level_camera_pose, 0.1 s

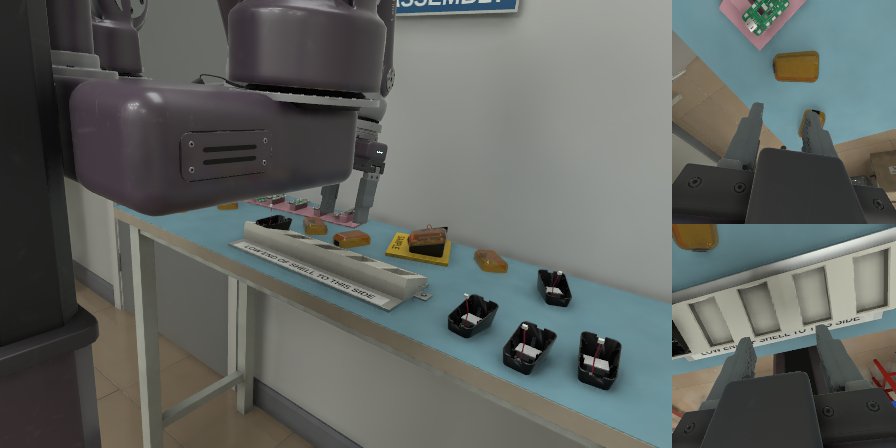R 29 197 715, -11 99 -13, 74 0 -67, 64. L -250 157 1059, -20 97 11, 10 13 -99, 43. Base. Camera 302, 2 30 96, 100 -8 0
R507549429489599487574500433064 L438539515480597511510513401043 B500500500

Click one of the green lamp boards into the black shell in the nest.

R518550419492599490573499431064 L443542518476596514493513401043
